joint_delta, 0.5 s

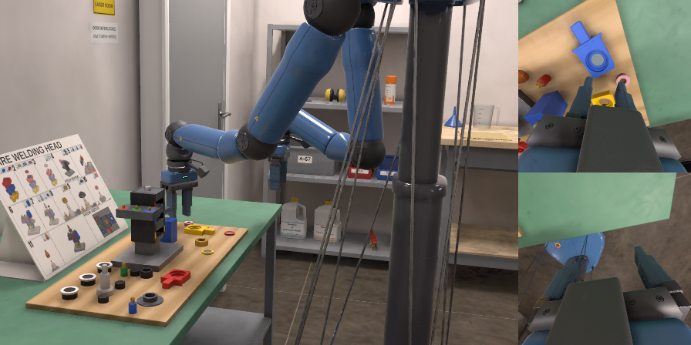R joints 27 -17 129 0 -112 -27, 293 -325 970, 0 0 -100, 0 -100 0, 94. L joints -34 30 62 0 -92 1, 522 -79 917, 0 0 -100, -54 -84 0, 39. Torso joints 801. Base. Camera -88 1485 1395, 23 -95 -21, -97 -24 3

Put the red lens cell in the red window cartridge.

L428342770498386486500 B500500500
